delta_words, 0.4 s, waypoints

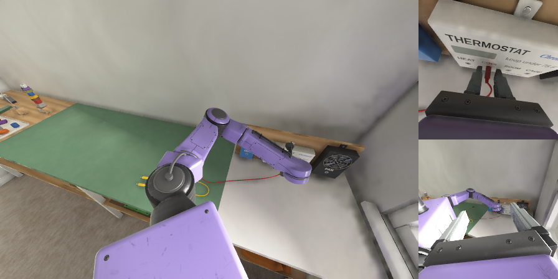R 329 176 -175, -16 7 98, 98 -7 16, 94. L 353 575 428, 21 71 67, 95 0 -30, 28. Base. Head 66 44. Camera 654, 0 69 72, 100 0 0

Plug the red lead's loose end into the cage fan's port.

R right 0 L left 8 up 15 near 14 open 5 B500500500
